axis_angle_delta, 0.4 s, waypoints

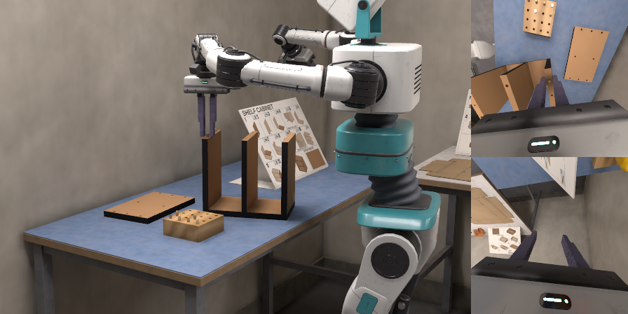R 399 -760 327, -36 -61 -71, 86 -52 1, 66. L 527 48 247, 0 0 -100, 99 12 0, 18. Base. Camera -254 1935 605, 34 -92 -21, -94 -34 0

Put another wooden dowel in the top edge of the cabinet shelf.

right position: 0.0 0.0 0.0
left position: 0.1 1.1 2.0
base: 0.0 0.0 0.0
